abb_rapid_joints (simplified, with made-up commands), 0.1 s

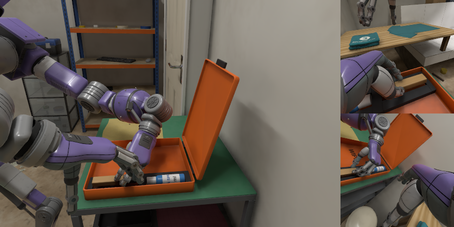R joints 95 64 -54 102 87 -58 -14, 570 -239 162, 17 4 -98, 69 71 15, 96, tips 15 -12 123, 21 106 124, 4 106 125, -13 107 122. L joints 87 2 -37 52 81 -89 -37, 533 -71 47, -47 -19 -86, -23 97 -9, 16, tips 15 -29 124, 23 -58 125, 5 -62 125, -10 -43 56. Torso joints 368. Base. Camera 725 -522 448, -12 91 -40, 99 14 2
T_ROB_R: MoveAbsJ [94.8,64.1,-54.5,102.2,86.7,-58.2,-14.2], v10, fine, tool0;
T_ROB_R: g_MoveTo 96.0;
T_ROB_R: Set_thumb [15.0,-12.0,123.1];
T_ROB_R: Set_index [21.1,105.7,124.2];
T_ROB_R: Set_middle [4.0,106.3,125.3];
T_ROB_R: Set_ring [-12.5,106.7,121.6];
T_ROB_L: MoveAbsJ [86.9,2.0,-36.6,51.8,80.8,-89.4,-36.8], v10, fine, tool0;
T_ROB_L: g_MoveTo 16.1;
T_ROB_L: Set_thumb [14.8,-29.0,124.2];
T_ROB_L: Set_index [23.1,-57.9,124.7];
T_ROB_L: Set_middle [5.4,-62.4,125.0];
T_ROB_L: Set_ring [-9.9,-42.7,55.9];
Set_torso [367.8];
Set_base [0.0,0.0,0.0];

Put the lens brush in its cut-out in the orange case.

T_ROB_R: MoveAbsJ [94.8,64.0,-54.5,102.0,86.8,-58.2,-14.3], v10, fine, tool0;
T_ROB_R: Set_ring [-12.6,106.7,121.6];
T_ROB_L: MoveAbsJ [86.6,1.7,-36.7,50.5,80.5,-88.9,-37.9], v60, fine, tool0;
T_ROB_L: g_MoveTo 1.3;
T_ROB_L: Set_thumb [13.6,-41.4,120.5];
T_ROB_L: Set_index [22.9,-56.4,124.4];
T_ROB_L: Set_middle [5.4,-52.8,120.6];
T_ROB_L: Set_ring [-9.9,-42.6,56.1];
